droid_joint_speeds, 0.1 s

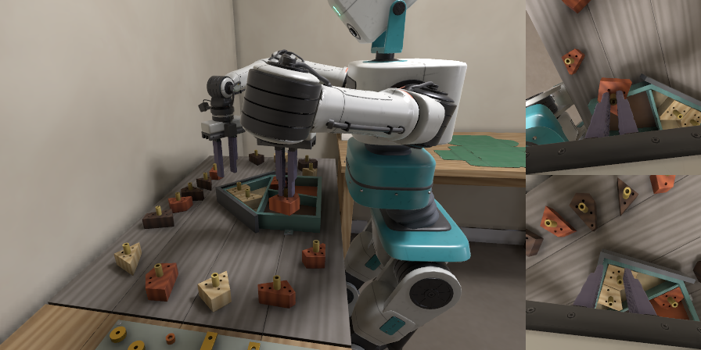R joints 105 12 -106 79 -75 81 102, 504 -37 110, 2 -2 -100, -63 -78 0, 39. L joints 105 45 -92 135 104 -89 -14, 297 146 135, 0 0 -100, 97 -23 0, 13. Torso joints 330. Base. Camera 235 804 452, 17 -91 -38, -99 -16 -4

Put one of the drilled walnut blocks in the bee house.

[-0.14, -0.18, 0.01, -0.70, -0.24, -0.06, -1.53, 0.44, 0.12, -0.51, -0.08, -0.06, 0.03, 0.25, 1.83, 1.00, 0.003, 0.000, 0.000, 0.00]
